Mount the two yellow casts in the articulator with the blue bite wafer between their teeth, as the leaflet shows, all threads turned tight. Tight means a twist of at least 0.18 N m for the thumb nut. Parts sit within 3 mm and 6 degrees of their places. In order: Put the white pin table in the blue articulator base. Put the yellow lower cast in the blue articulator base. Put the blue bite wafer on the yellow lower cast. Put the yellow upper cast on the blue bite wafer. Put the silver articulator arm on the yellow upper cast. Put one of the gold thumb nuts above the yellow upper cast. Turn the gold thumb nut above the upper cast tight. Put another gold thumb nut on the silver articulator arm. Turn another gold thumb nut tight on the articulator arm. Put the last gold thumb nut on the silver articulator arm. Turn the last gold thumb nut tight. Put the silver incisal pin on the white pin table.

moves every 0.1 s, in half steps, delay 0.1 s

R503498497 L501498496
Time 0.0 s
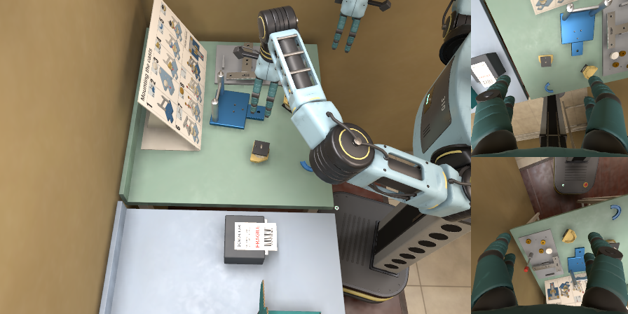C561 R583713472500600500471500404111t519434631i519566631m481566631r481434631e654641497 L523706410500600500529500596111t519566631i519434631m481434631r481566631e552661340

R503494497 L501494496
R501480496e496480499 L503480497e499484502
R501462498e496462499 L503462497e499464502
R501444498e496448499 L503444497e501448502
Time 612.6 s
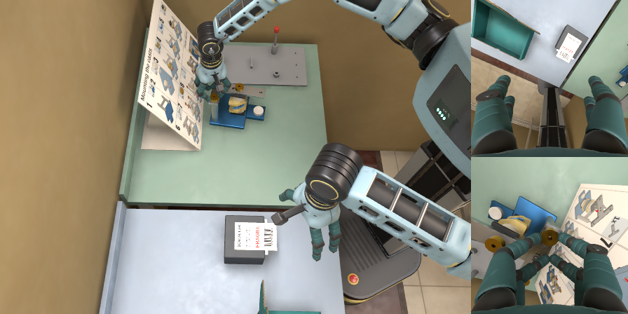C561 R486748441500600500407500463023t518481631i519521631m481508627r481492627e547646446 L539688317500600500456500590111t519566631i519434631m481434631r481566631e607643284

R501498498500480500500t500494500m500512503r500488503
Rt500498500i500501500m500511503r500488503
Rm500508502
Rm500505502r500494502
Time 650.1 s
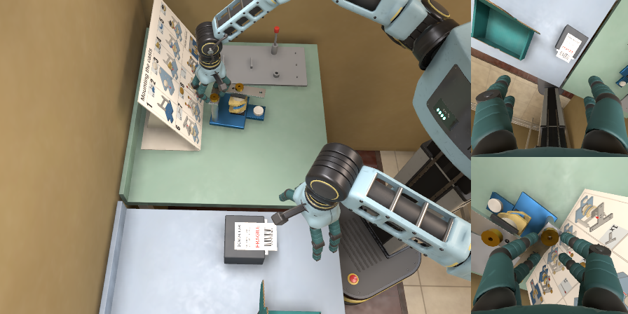C561 R485749441500600500412500453031t519476631i519524631m481523631r481477631e547647447 L539688317500600500456500590111t519566631i519434631m481434631r481566631e607643284

R504496499501506502500m500495500
R506496500500516500500t500505500i500495500m500495500
R508498500500524500500t500506500i500495500m500495500r500504500
R508498500500522500500t500501500i500499500m500495500r500504500
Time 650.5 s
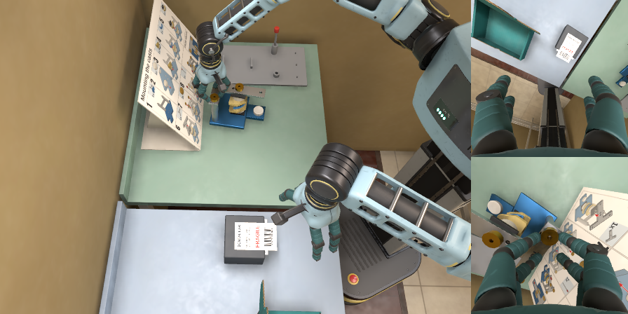C561 R486748441500600500409500458023t519480631i519520631m481519631r481480631e547646447 L539688317500600500456500590111t519566631i519434631m481434631r481566631e607643284

R506498500500514500500r500504500
Rt500504498i500495498m500498499r500502499
Rt500508497i500488496m500493497r500507497
Rt500512496i500482494m500487494r500512495
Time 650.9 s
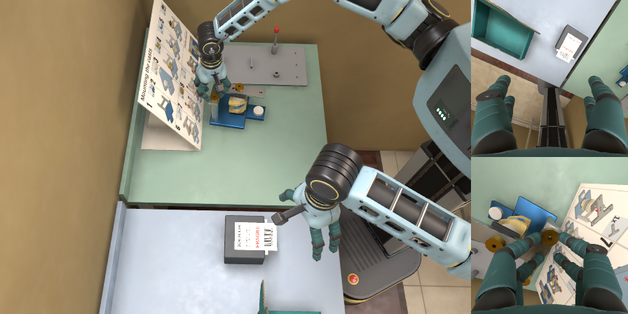C561 R486748441500600500406500465022t519482631i519520631m481514631r481484630e547646446 L539688317500600500456500590111t519566631i519434631m481434631r481566631e607643284

Rt500512496i500481493m500487494r500513495
Rm500491496
Rr500505498
hold
Rt500509497i500487495m500497499r500503499
R502496499500498500500t500503499i500495499m500499500r500501500
R502496499500496500500t500499500i500501500m500501500r500499500
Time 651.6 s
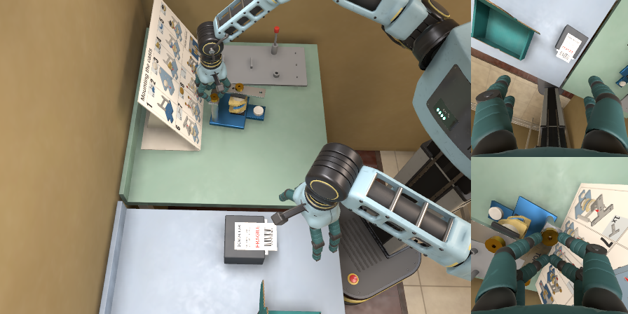C561 R486748442500600500406500465020t519483631i519519631m481506627r481493627e547646446 L539688317500600500456500590111t519566631i519434631m481434631r481566631e607643284

R501496498500490500500t500497500i500503500m500503500r500497500
R501496498500484500500t500495500i500505500m500505500r500495500
R501498498500480500500t500494500i500506500m500512502r500489502
R502498499500480500500i500502500m500513503r500488503
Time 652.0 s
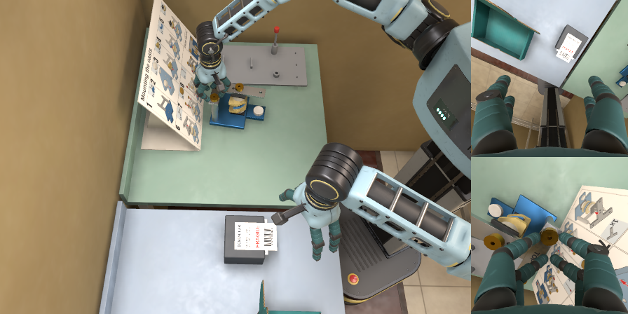C561 R486748441500600500409500459027t519479631i519523631m481509627r481489627e547646446 L539688317500600500456500590111t519566631i519434631m481434631r481566631e607643284

R502498499t500498500m500512503r500490503
Rr500493502
Rt500501500m500505501
hold
